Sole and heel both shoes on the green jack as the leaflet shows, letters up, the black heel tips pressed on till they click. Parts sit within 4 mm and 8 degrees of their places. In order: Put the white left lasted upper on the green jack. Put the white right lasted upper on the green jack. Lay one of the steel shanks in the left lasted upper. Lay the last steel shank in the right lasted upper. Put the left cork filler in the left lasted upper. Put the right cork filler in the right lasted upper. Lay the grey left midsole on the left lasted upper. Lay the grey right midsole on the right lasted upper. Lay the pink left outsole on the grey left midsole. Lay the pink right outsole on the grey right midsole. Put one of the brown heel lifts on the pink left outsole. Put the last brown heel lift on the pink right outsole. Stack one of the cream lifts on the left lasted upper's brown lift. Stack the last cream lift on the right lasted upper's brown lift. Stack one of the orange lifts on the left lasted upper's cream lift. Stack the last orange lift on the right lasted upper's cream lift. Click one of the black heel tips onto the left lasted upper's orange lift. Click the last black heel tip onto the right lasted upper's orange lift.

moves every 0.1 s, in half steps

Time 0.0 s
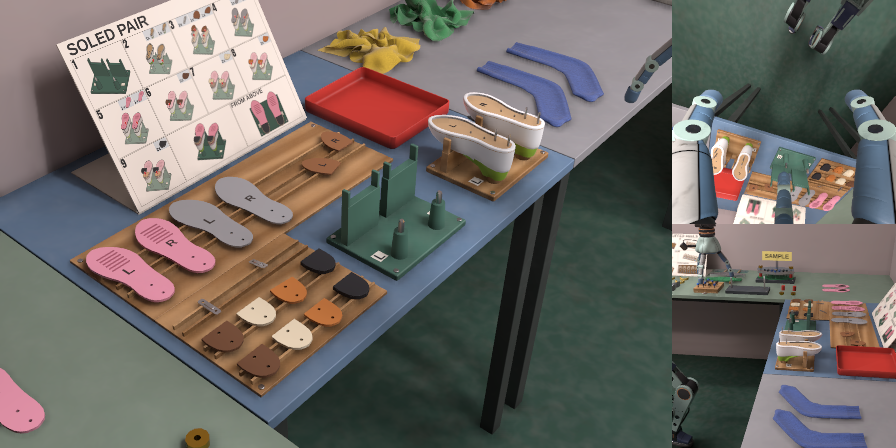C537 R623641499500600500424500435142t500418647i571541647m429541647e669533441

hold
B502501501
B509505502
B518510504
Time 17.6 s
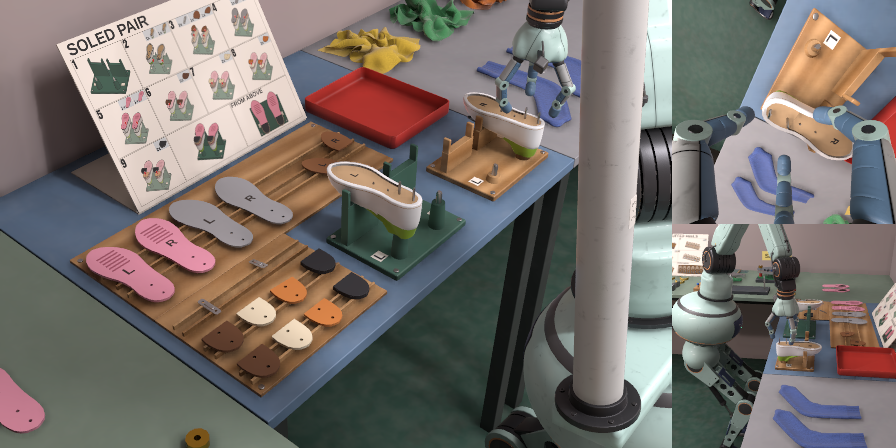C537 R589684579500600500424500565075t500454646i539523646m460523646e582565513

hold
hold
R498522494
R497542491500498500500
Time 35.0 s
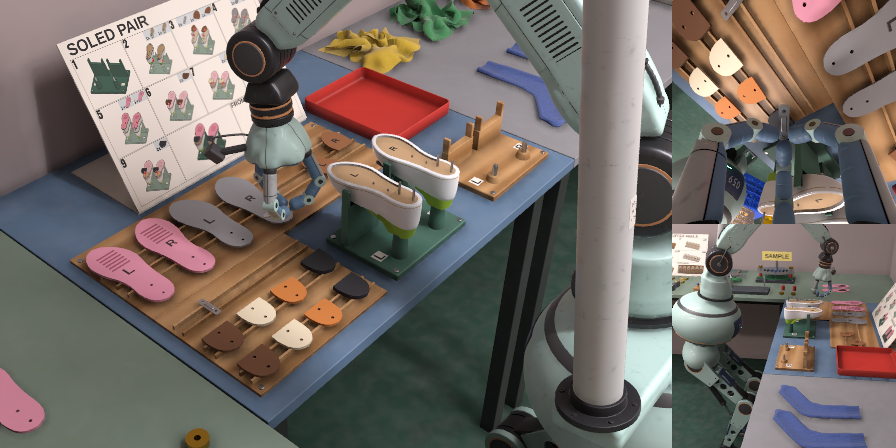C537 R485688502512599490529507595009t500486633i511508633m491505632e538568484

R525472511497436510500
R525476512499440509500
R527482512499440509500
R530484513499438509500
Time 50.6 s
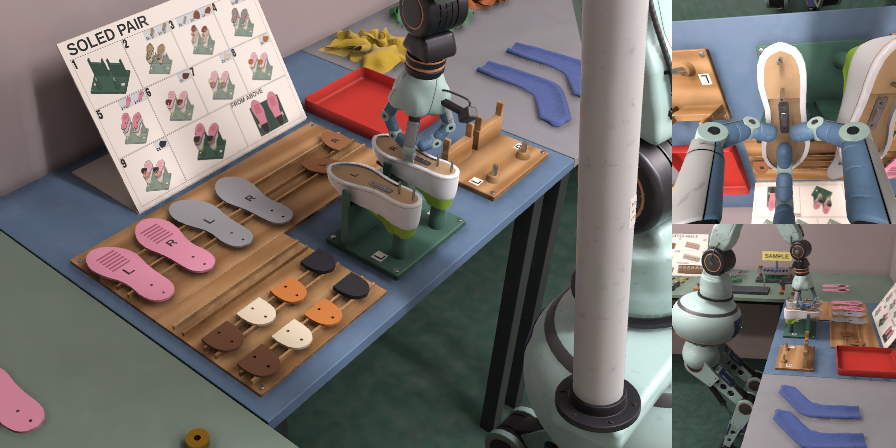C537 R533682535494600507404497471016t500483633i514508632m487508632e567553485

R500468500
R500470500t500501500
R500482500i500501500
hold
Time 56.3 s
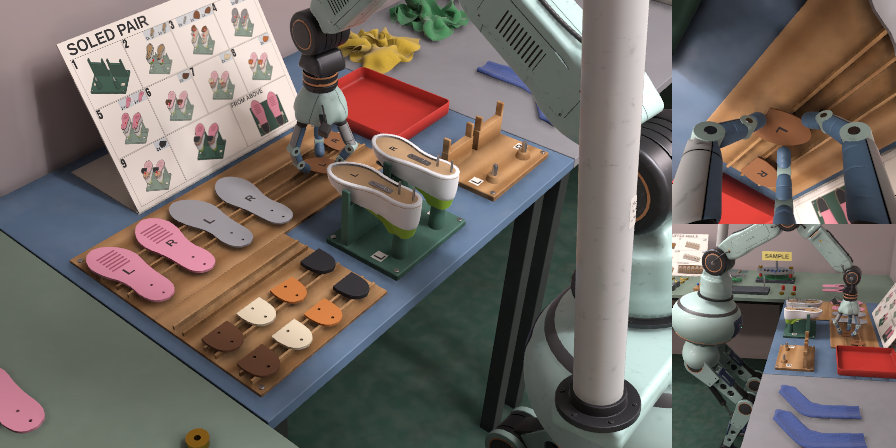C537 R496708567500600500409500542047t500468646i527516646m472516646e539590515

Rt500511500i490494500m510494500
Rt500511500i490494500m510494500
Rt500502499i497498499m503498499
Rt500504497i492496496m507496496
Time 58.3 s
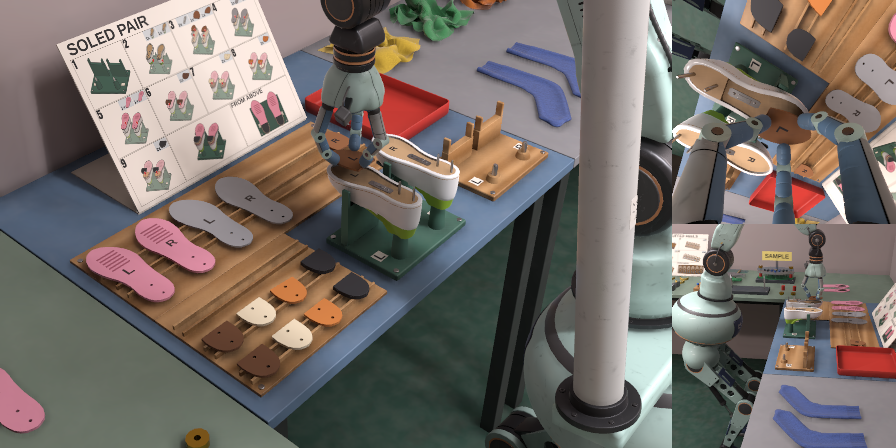C537 R509676522500600501423499564037t500474646i524513647m477513647e560554482

R504516486
R501506496
R500500500498500501500
hold
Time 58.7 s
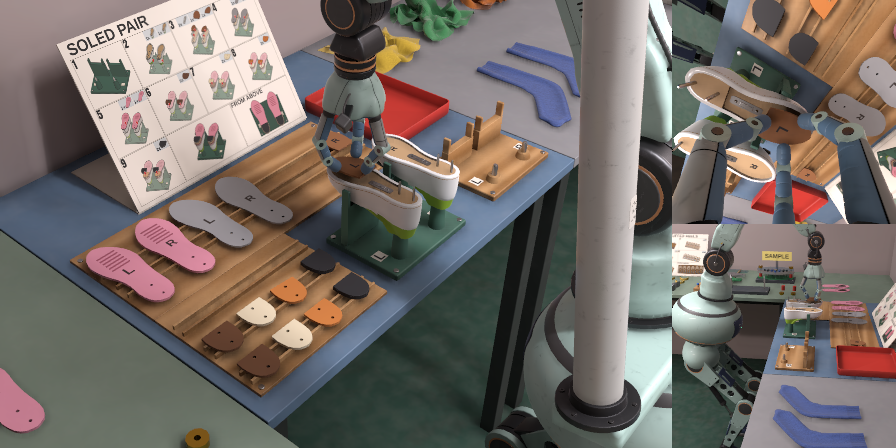C537 R509677521500600500424500565037t500474646i524513647m477513647e559555482

hold
hold
R500506500500498500500
R502512499
R502512499
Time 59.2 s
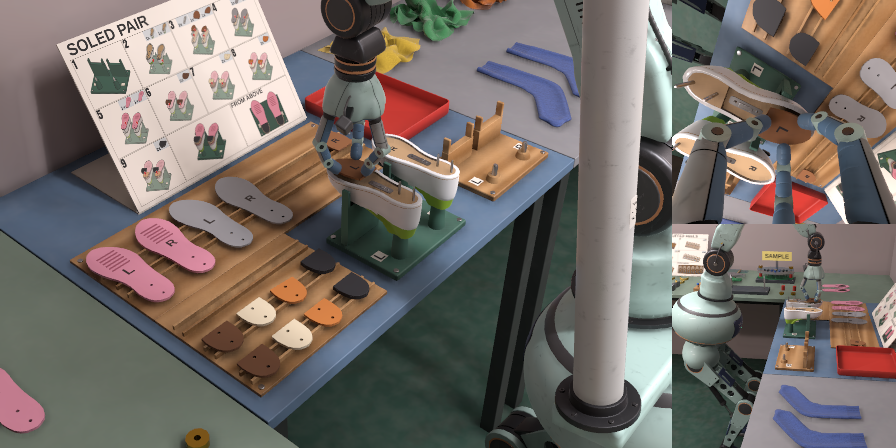C537 R509679521500600500423500564037t500474646i524513647m477513647e559555483

R500508500
R499506498
R499506498
R500504500
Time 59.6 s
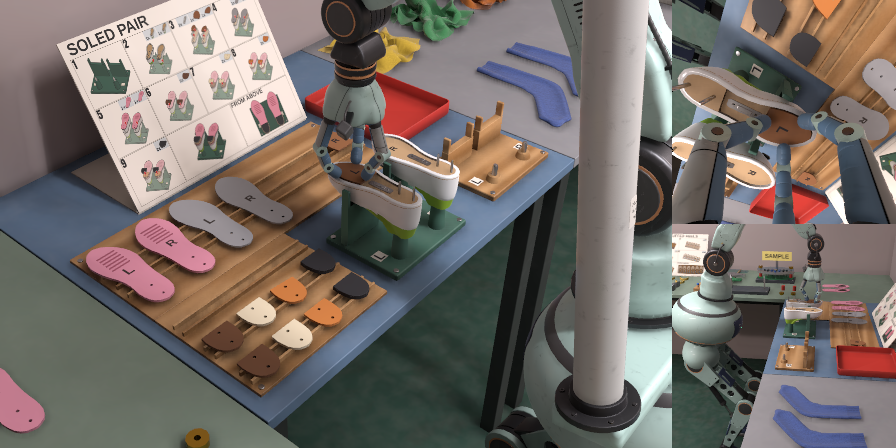C537 R509680521500600500423500564037t500474646i524513647m477513647e558556483

hold
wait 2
Rt500505498i491496496m508496497
Rt500499500i498500499m502500499
Rt500495500i503502500m497502500
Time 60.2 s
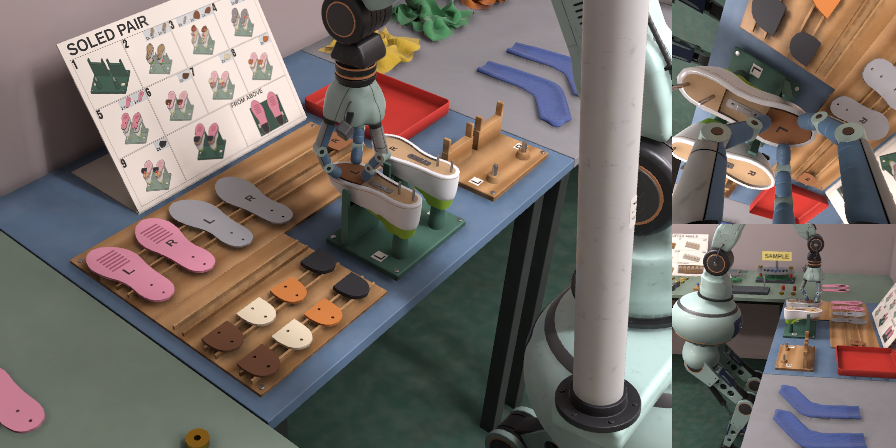C537 R510680521500600500423500564037t500474646i524513647m477513647e558556484

Rt500494500i503503500m496503500
Ri504503500
Rt500499500i504503500
hold
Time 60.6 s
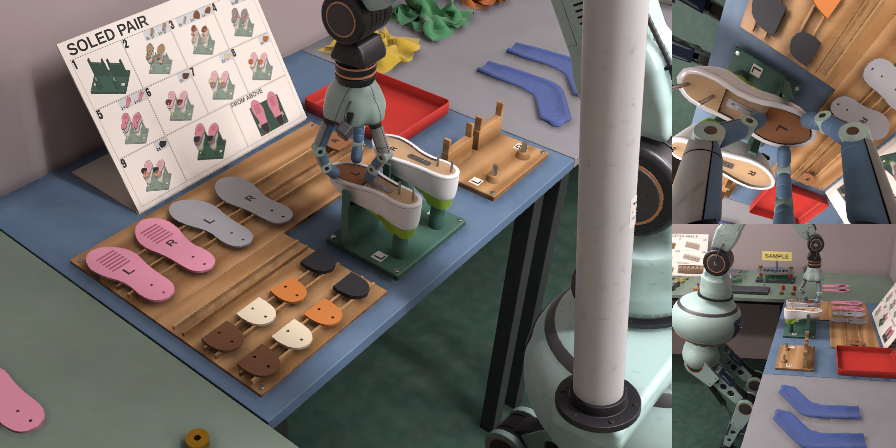C537 R510680521500600500423500564046t500469646i527515646m474515646e558556484

Ri501501500
Ri499500500m499501500
hold
R500498500
R500494500
R500484500
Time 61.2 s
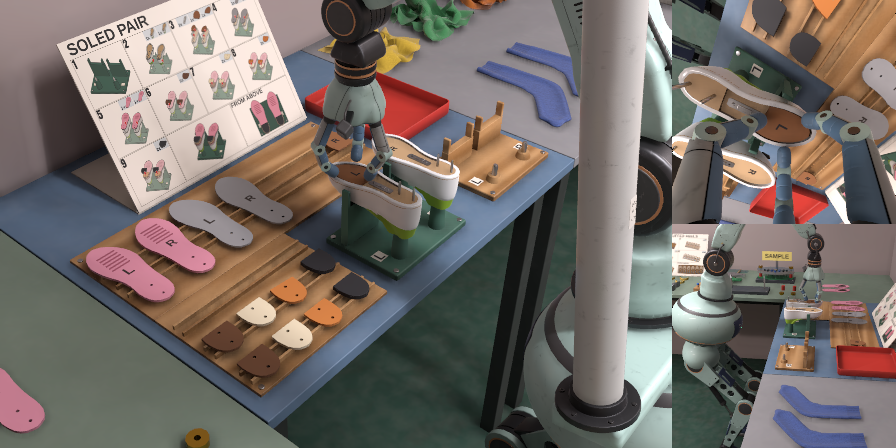C537 R510680521500600500423500564046t500469646i527516646m473516646e558555483

R500476500
R500472500
R500476500m501500500
R500486500
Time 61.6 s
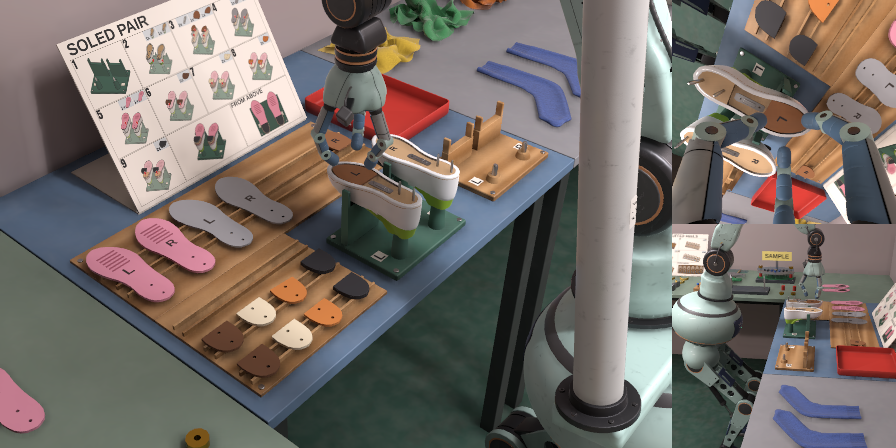C537 R510674521500600500423500564046t500469646i527516646m473516646e561554481

R500494500
hold
hold
R498502526t500499500i501500500m499500500
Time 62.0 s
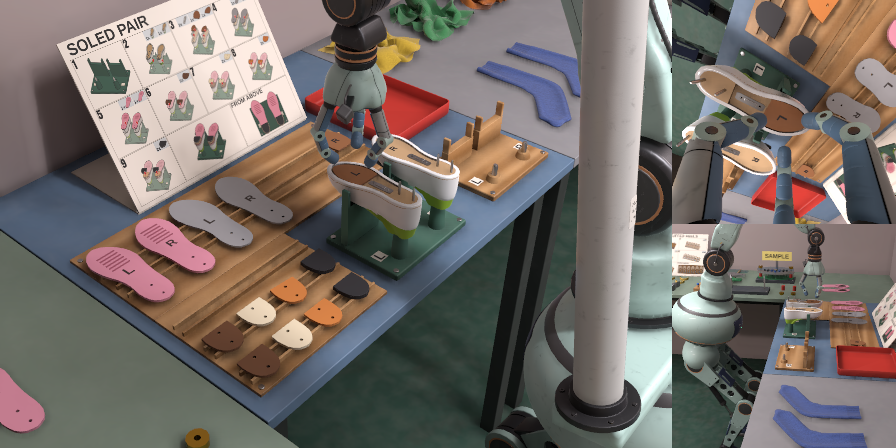C537 R509674521500600500423500564046t500469646i527516646m474516646e561553481

R495504554
R492504581
R490504594
R491508598
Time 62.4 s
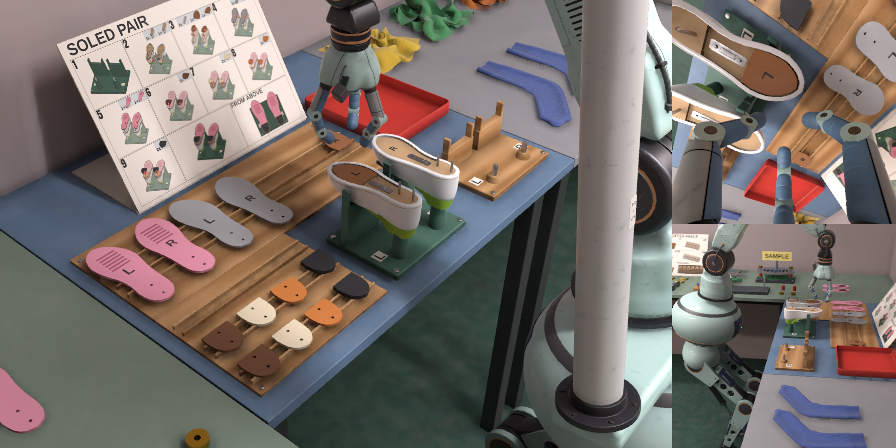C537 R508675539500600499423501564047t500468646i528516646m473516646e557558489

R491512598
R491518590
R492526581
R493538578
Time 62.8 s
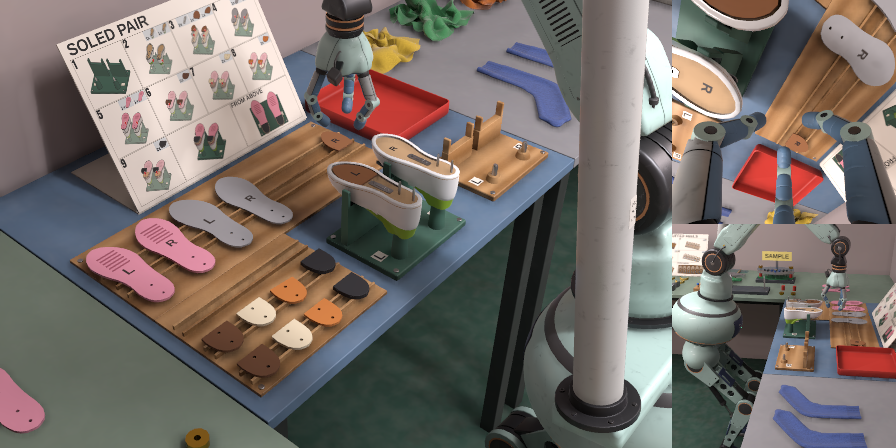C537 R506679558500600499423501564047t500468646i528516646m473516646e552567501

R493550578
R492556581
R493560583
R494560580
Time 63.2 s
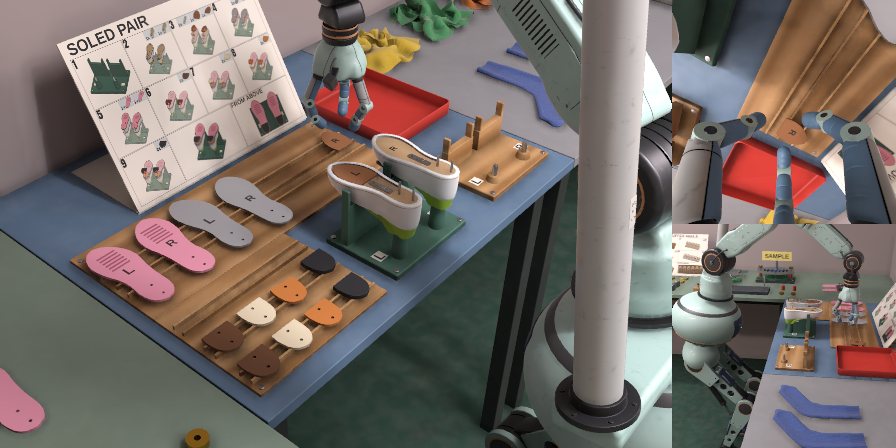C537 R504691576500600499423501564047t500468646i528516646m473516646e547581514

R494556576
R493548566
R494536551
R496520527
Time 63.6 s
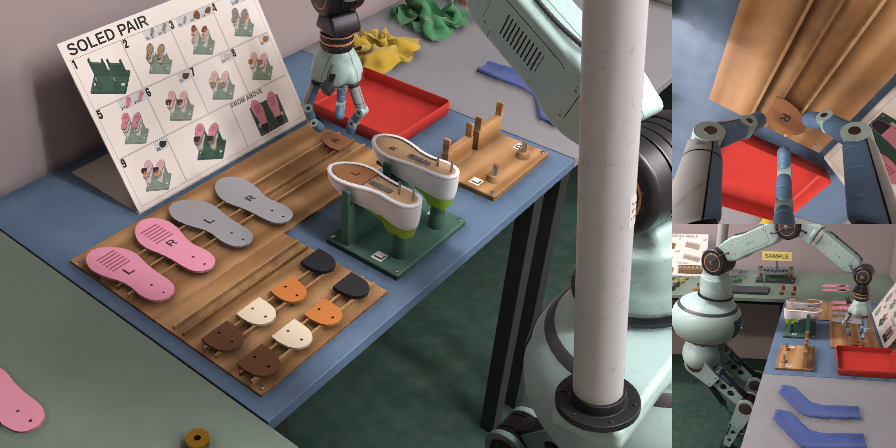C537 R503701588500600499423501564047t500468646i528516646m473516646e544596524

hold
R500500500
hold
R500502500
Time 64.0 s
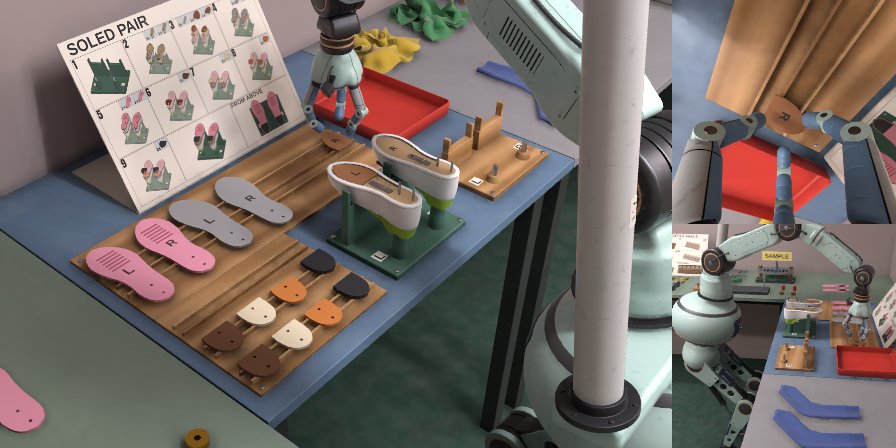C537 R503701589500600500423500564047t500468646i528516646m473516646e544597524

R500516500
R500530500
R500532500
R500526500
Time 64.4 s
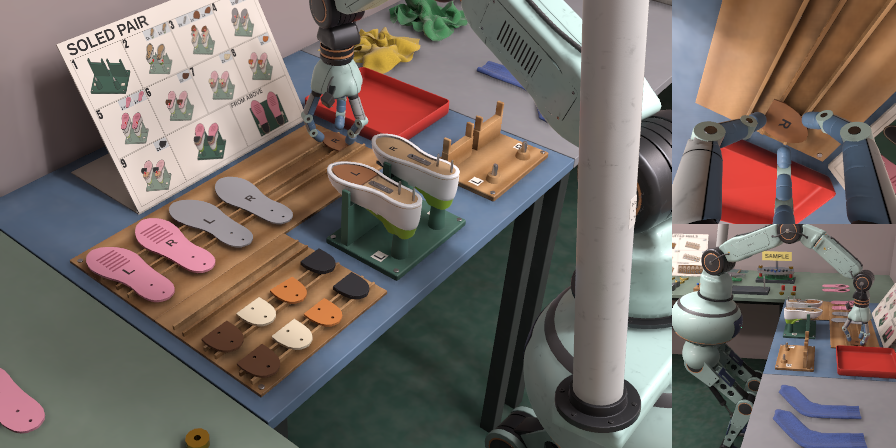C537 R503707589500600500423500564047t500468646i528516646m473516646e543600525

R499514498
hold
R500500500
Ri495497500m505497500
Ri490494500m510494500
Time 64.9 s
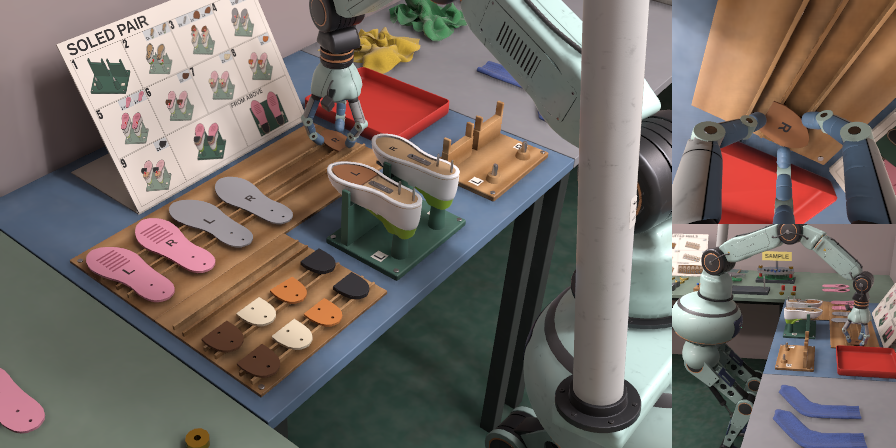C537 R503708589500600500423500564047t500468646i527516646m473516646e543601525

Ri493496500m510494500
Rt500503500i498499499m502499499
Rt500509498i494497496m507497496
Rt500510497i492496496m508496495
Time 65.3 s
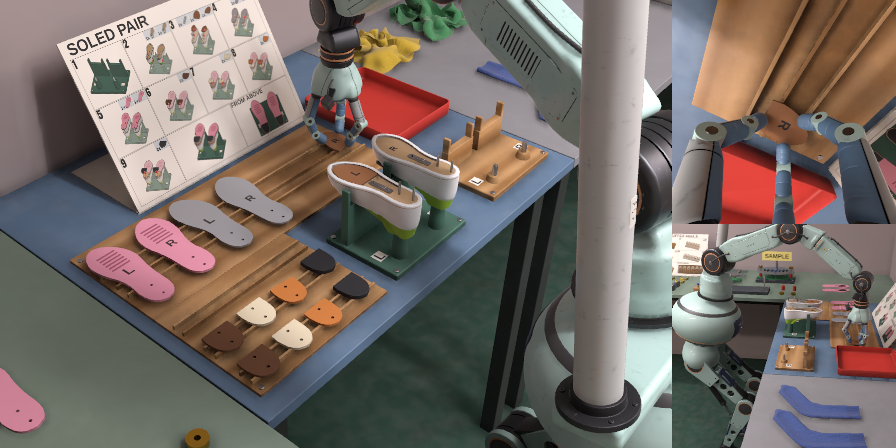C537 R503707589500600500423500564038t500471646i523513646m477513647e543601525

R500500500t500508498i491495497m509495496
R501484497t500508498i490495496m510495496
R504464492
R511448477
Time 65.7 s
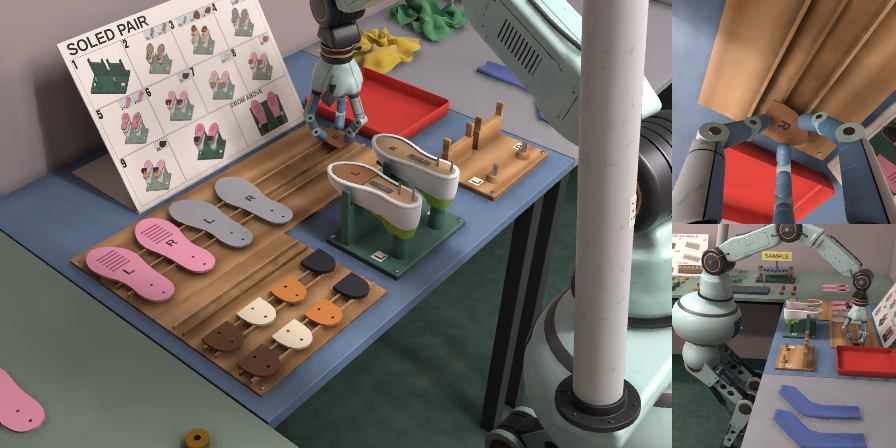C537 R503704588500600500423500564037t500473646i523513646m477513646e544598524

R521440457
R527432444
R531430436
R532432434
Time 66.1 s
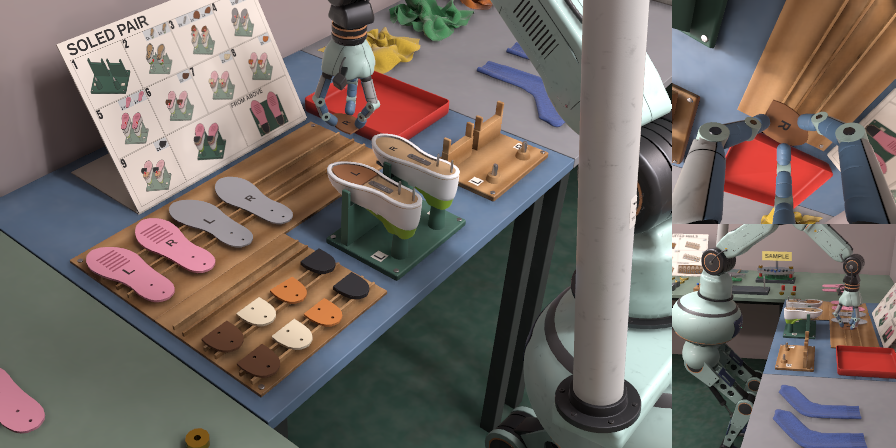C537 R508692579500600501423499564037t500473646i523513646m477513646e549581515

R533432431
R536436426
R537442424
R538460426499502498500
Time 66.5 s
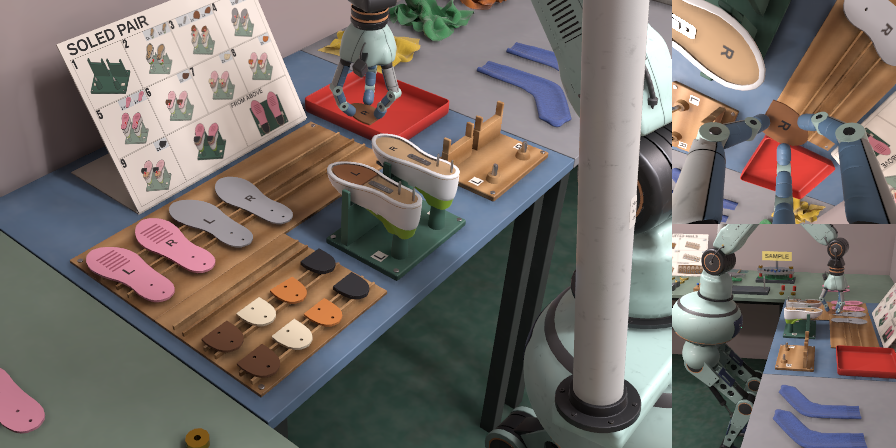C537 R516678563499600501423499564037t500473646i523513646m477513646e556565501

R537478424
R537494422
R536504426497500499500
R527514449
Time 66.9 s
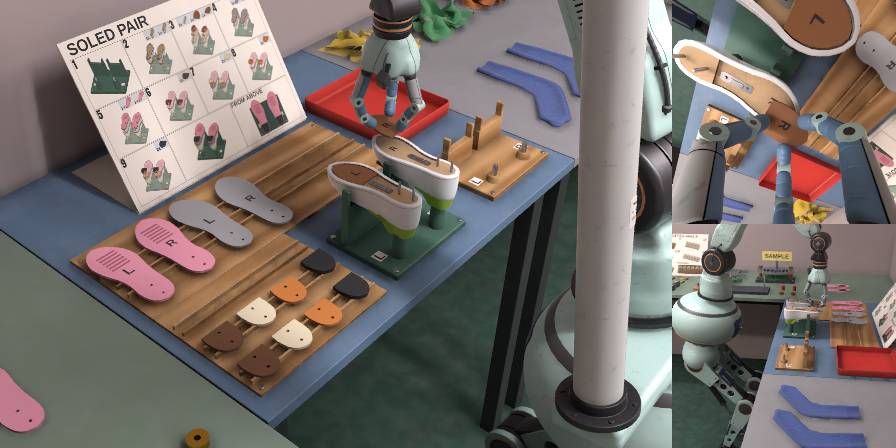C537 R525674545500600501424499565037t500473646i523513646m477513646e563556490

R514520472
R505516490
R501506497
hold
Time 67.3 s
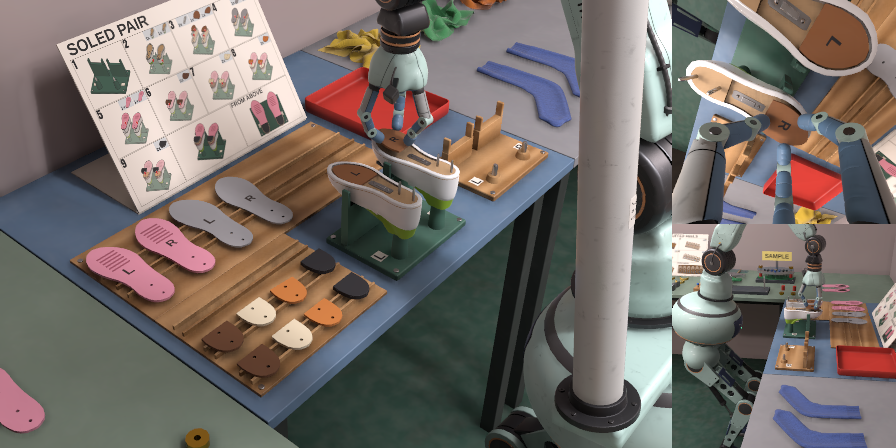C537 R527677541500600500424500565037t500473646i523513646m477513646e563555489

hold
R500500500
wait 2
R501508502498500501500
R501516504496502501500
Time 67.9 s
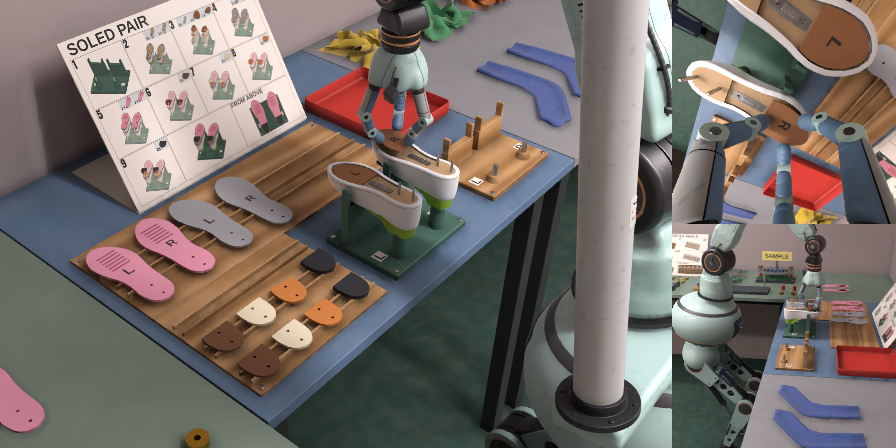C537 R527678541500600500424500565037t500473646i523513646m477513646e563556490

R499514504
R499508503
R500506500
R501506497
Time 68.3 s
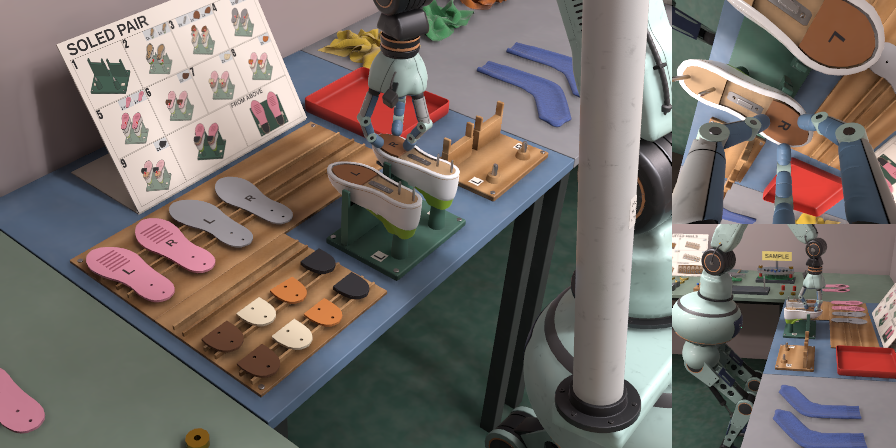C537 R527680542500600498424501565037t500473646i523513646m477513646e562557491

R500504500
R500504500
hold
hold
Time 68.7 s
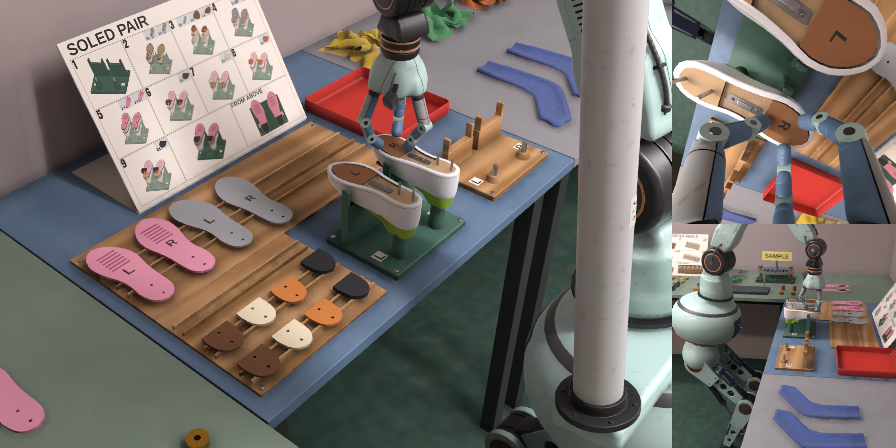C537 R527681542500600499424501565037t500473646i523513646m477513646e562557491

hold
Rt500504498i493496497m506496497
Rt500500499i499500499m501500499
Rt500496500i503502500m496502500
Rt500496501i504503501m496503501
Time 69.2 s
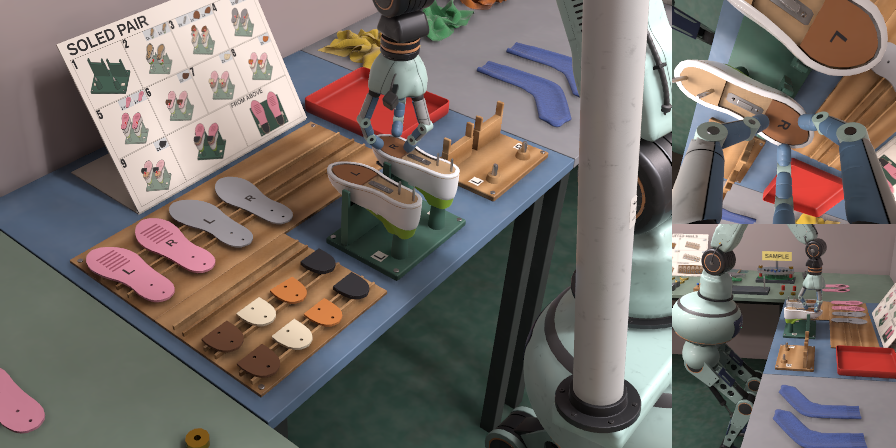C537 R527681542500600499424501565040t500471646i524514646m477514645e562557491

Rm495503502
R500500500m495503502
hold
Ri502501500m495502501
R500500500
R500496500
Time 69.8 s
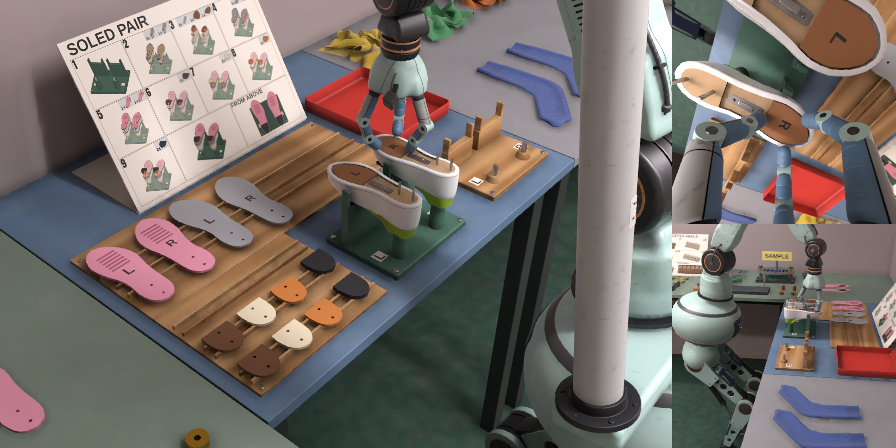C537 R527680542500600499424501565046t500469647i527516647m473515646e562557491

R500486500i500500501
R501476502i499500500m498501501
R500472500m501499500
R500474500m503499500
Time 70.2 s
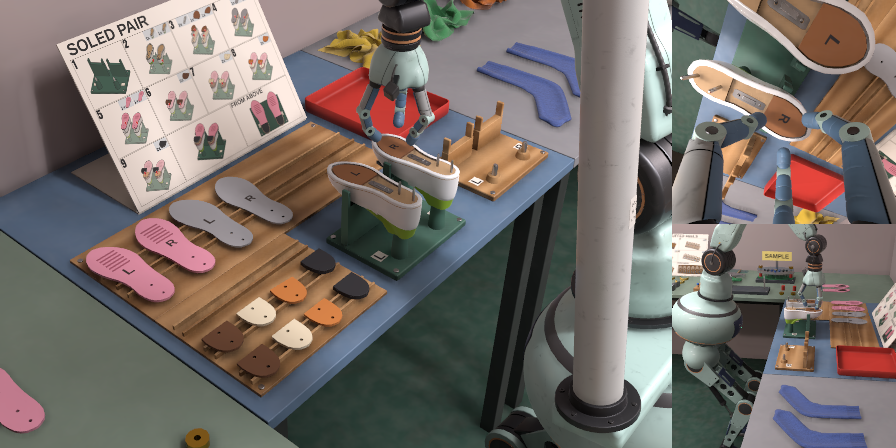C537 R527677542500600498424501565049t500469647i527516647m470517647e564555489

R500484500
hold
hold
hold
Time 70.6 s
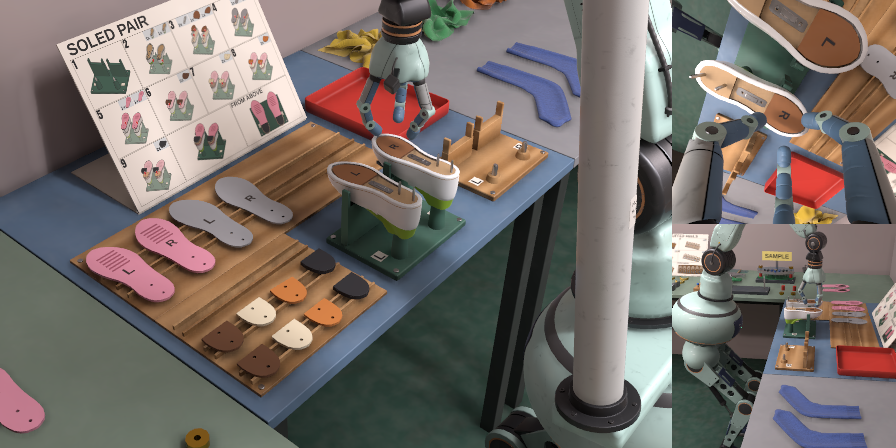C537 R527674542500600498424501565046t500469647i527516647m473516647e564555488

R470502493500494500500t500489500i510505500m490506500
R440502485500490500500t500485500i513507500m487507500
R414502477500486500500
R400502473500484500500
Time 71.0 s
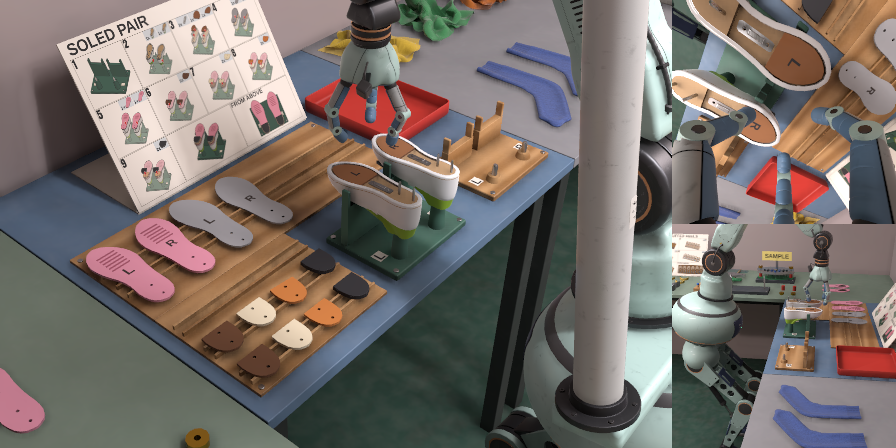C537 R515674539500600498420501560071t500456647i537522647m463521647e560557489

R393502473501484502500
R393504473501484502500
R395506473501482502500
R400512473501484502500
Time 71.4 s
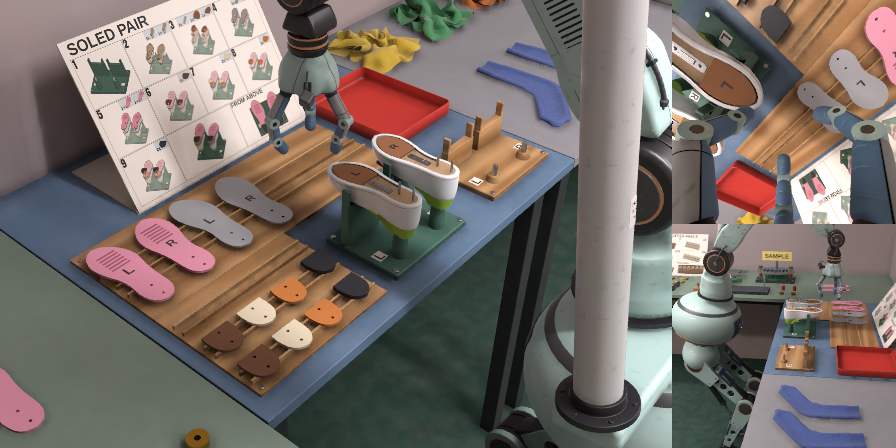C537 R490675532500600499412501548075t500454647i540523647m461522647e549563490

R417522480501486502500
R435532484501488502500
R437550484501488502500
R430568482501486502500
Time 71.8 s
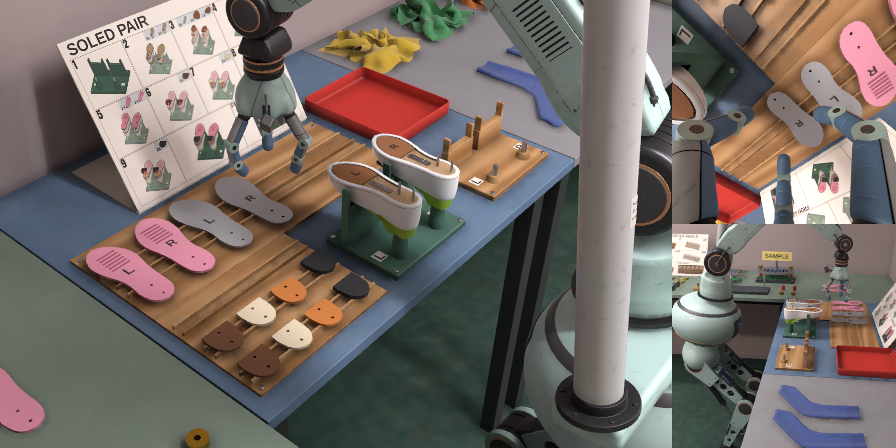C537 R474684528500600500408501540075t500454647i540523647m461522647e538571492

R426576481500482500500
R428576482500482500500
R440566485501486502500
R453552487501490502500
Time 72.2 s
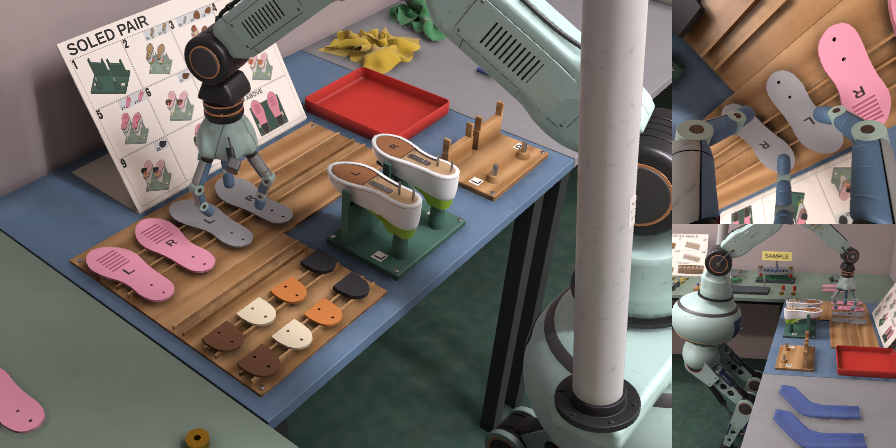C537 R460699525501600500404501529075t500454647i540523647m461522647e525586493

R474528492501494502500
hold
hold
R501500502
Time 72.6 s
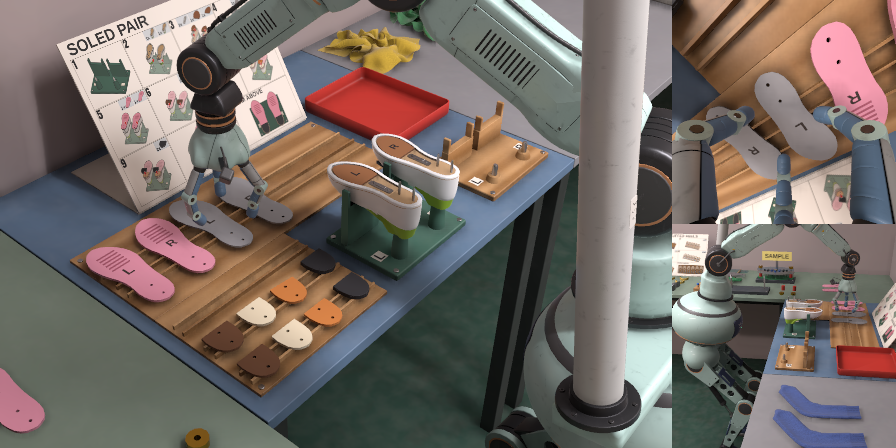C537 R458701524500600500404501527075t500454647i540523647m461522647e522589493

R501504502
R501516502
R501528502
R501530502
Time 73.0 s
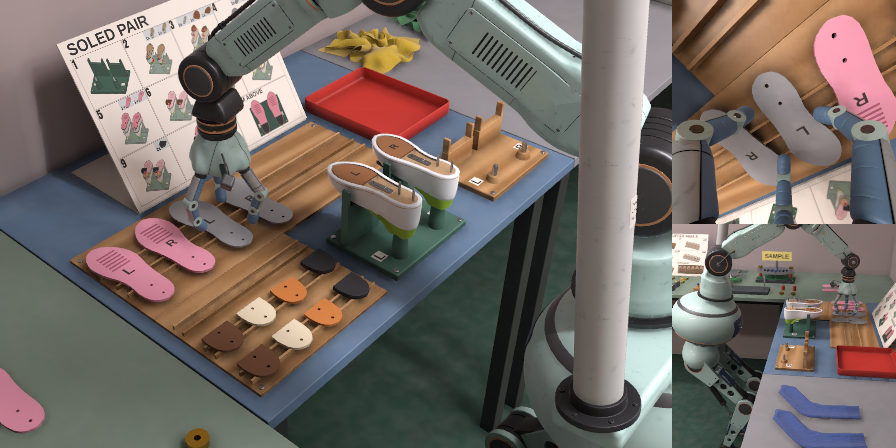C537 R458706524500600500404501527075t500454647i540523647m461522647e521591494

R500526500
R500514500
hold
hold
Rt500506500i495497500m506497500
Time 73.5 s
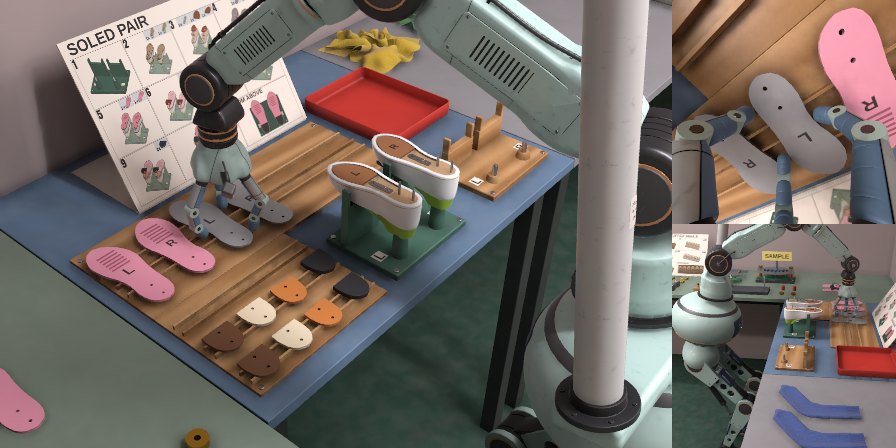C537 R458708524500600500404500527075t500454647i540523647m461522647e520593494

Rt500512500i490494500m511494500
Rt500512500i490494500
Rt500512500i497498500m510494500
Rt500501499i496498499m503499499
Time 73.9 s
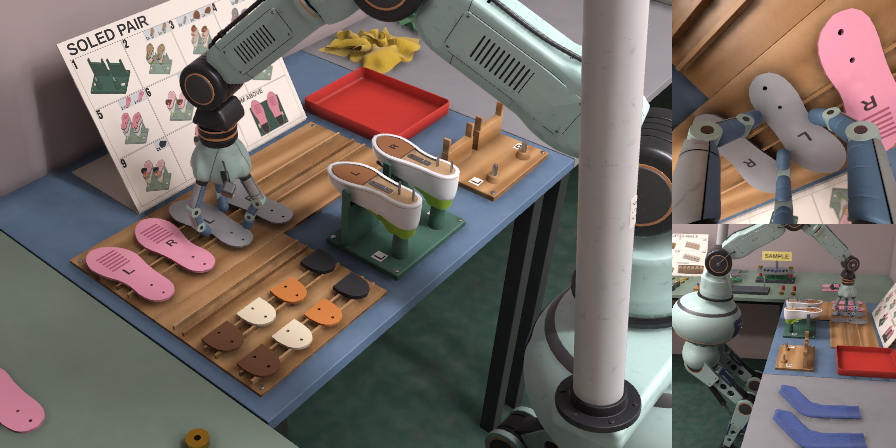C537 R458708524500600500404500527057t500465647i534520647m469517647e521593494

Rt500501498i493496497m505498497
R500500500t500506498i488493497m509496497
R502482499
R510460499
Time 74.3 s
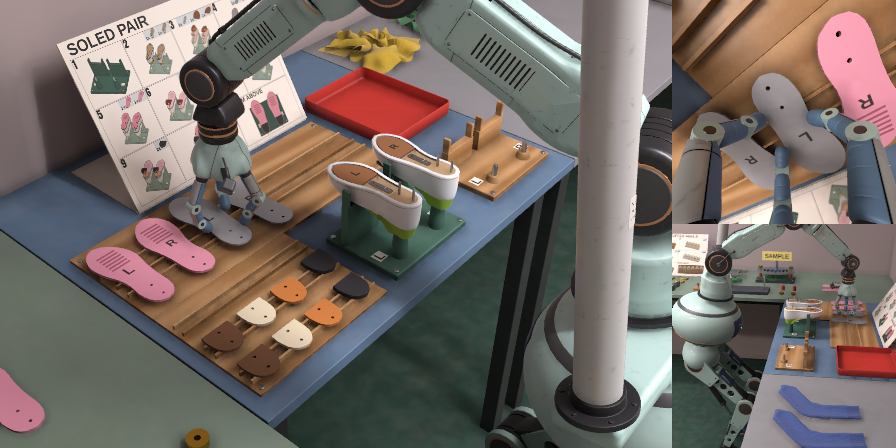C537 R458706524500600500404500527050t500469646i533518646m472513646e521592494

R533442497
R558432495
R576426493
R582426493
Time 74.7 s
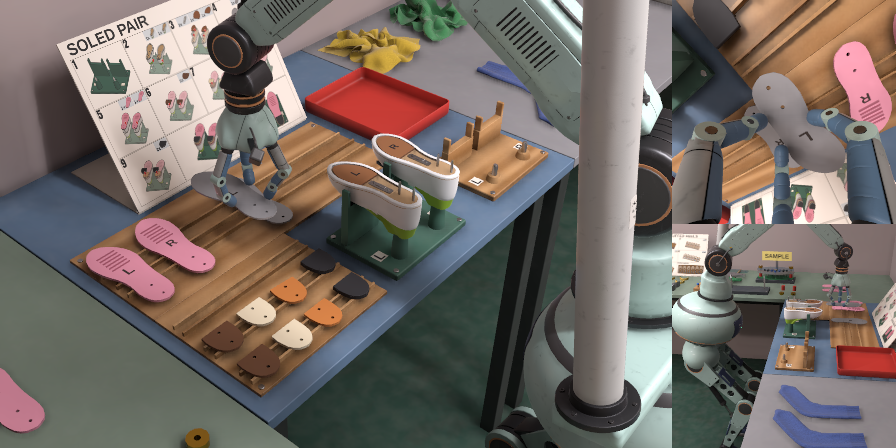C537 R469693523500600500404500527048t500470646i533519647m474511645e531577491

R584426492
R583428490
R584440492
R588452491
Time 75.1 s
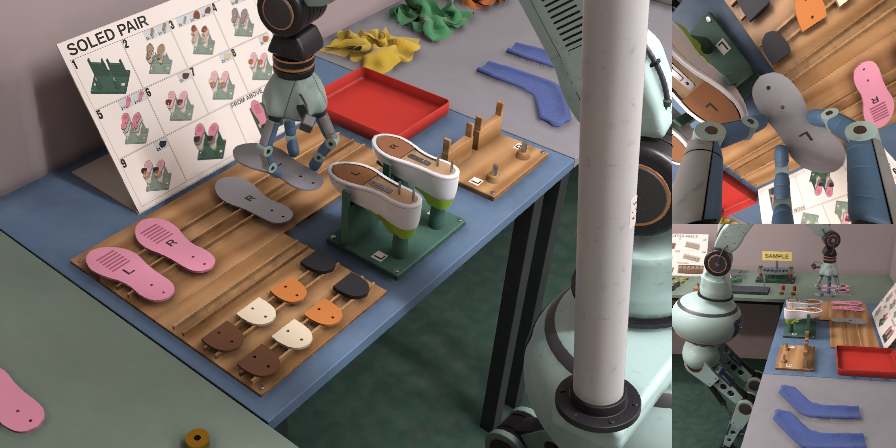C537 R490677521499600500404499527048t500470646i533519647m474511645e547562486

R596462490
R604470489
R607480491
R600488491
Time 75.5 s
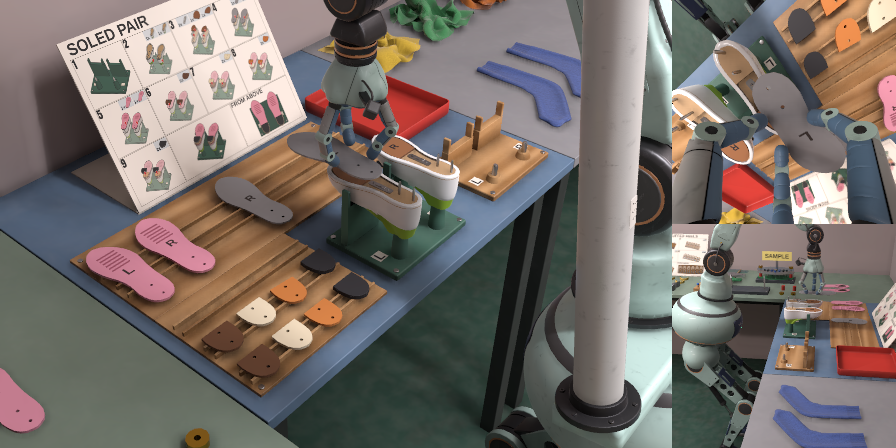C537 R512671519499600500404499527048t500470646i533519647m474511645e563552479

R571502492
R541512496
R516510499
R504504501
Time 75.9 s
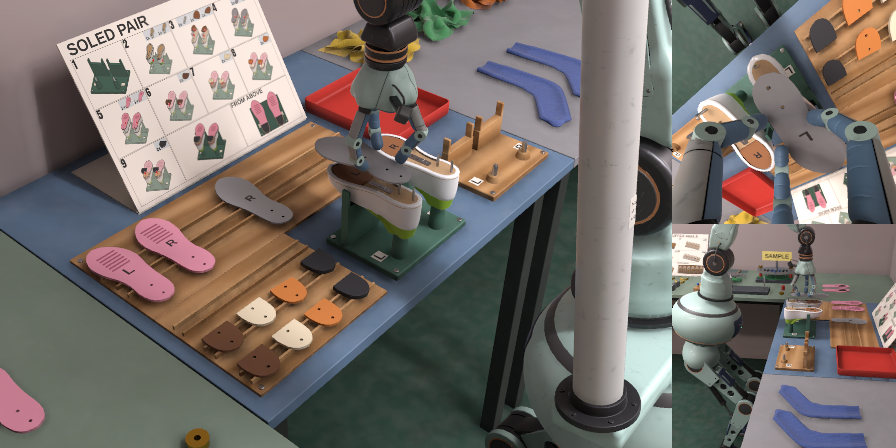C537 R520672518500600500404500527048t500470646i533519647m474511645e568550477

hold
hold
hold
R507500496500498500500
R513502489
